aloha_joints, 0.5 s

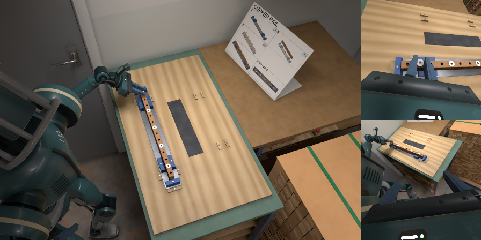R joints 19 67 38 136 -54 92 -3, 274 -240 380, 35 71 -61, 89 -45 0, 110. L joints -33 20 57 128 -122 68 -19, 302 515 95, 77 12 -63, 15 -99 0, 17. Torso joints 459. Base. Camera 510 -458 1248, -2 58 -82, 100 3 0
[-0.568, 0.341, 0.995, 2.228, -2.123, 1.178, -0.329, 0.16, 0.332, 1.170, 0.659, 2.372, -0.938, 1.611, -0.048, 1.00, 0.459, 0.000, 0.000, 0.000]

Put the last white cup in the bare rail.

[-0.570, 0.326, 0.979, 2.209, -2.126, 1.154, -0.357, 0.29, 0.332, 1.169, 0.659, 2.372, -0.938, 1.611, -0.048, 1.00, 0.459, 0.000, 0.000, 0.000]
